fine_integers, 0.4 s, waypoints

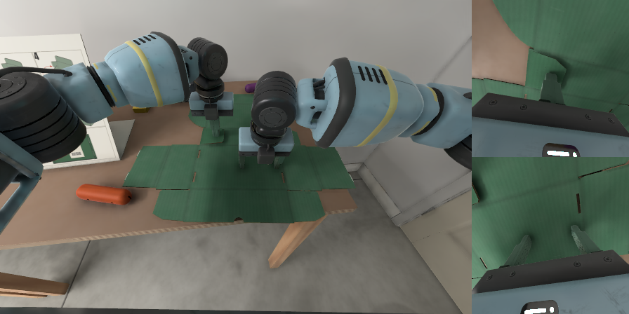R 508 -58 16, 19 0 -98, 1 -100 0, 80. L 628 68 23, 1 -1 -100, 1 -100 1, 0. Base. Camera 214 1 372, 66 1 -75, 1 -100 0
50816,-5777,1620,-31271,-82,-2931,7986,62837,6801,2278,31337,191,186,0,0,0,0

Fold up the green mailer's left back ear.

50825,-5809,-180,-31293,-78,-2760,8000,63041,7482,3536,31337,191,49,3,12,-5,0
